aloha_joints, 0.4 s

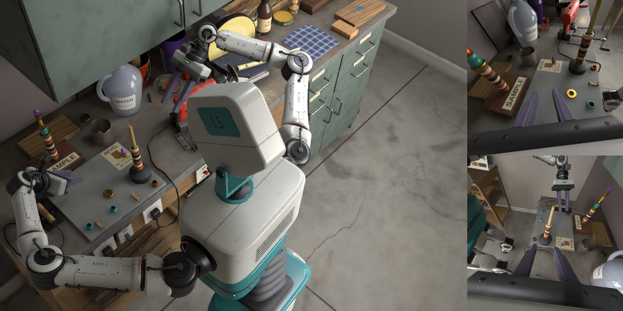R joints 117 58 -99 87 -43 79 126, 488 -194 257, 6 66 -75, 100 -8 0, 44. L joints 99 42 -106 70 -41 56 -62, 614 143 108, 19 -68 -71, -96 -27 0, 37. Torso joints 349. Base. Camera -377 598 1436, 38 -50 -78, -78 -63 2
[1.729, 0.736, -1.856, 1.230, -0.718, 0.975, -1.083, 0.29, 2.037, 1.012, -1.731, 1.524, -0.742, 1.383, 2.192, 0.34, 0.349, 0.000, 0.000, 0.000]

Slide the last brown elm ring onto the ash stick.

[1.592, 0.638, -1.791, 0.833, -0.664, 1.108, -1.287, 0.29, 2.037, 1.012, -1.731, 1.524, -0.742, 1.384, 2.191, 0.34, 0.349, 0.000, 0.000, 0.000]
